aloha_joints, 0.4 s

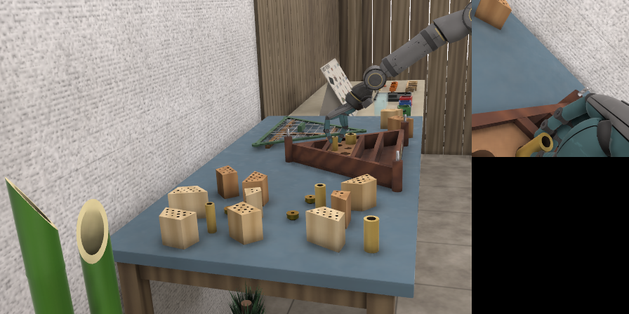R joints 6 53 25 77 -27 16 9, 645 148 86, 3 7 -100, 95 32 5, 8, tips 14 28 104, 22 50 106, 6 46 105. Torso joints 583. Base. Camera -72 1473 491, 62 -73 -28, -78 -63 -8
[0.105, 0.926, 0.437, 1.337, -0.477, 0.274, 0.156, 0.10, 0.014, 0.028, 0.104, 0.022, 0.050, 0.106, 0.006, 0.046, 0.105, 0.583, 0.000, 0.000, 0.000]

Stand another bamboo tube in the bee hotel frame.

[0.093, 0.952, 0.420, 1.331, -0.482, 0.250, 0.161, 0.00, 0.018, 0.043, 0.099, 0.018, 0.036, 0.100, 0.006, 0.046, 0.104, 0.583, 0.000, 0.000, 0.000]
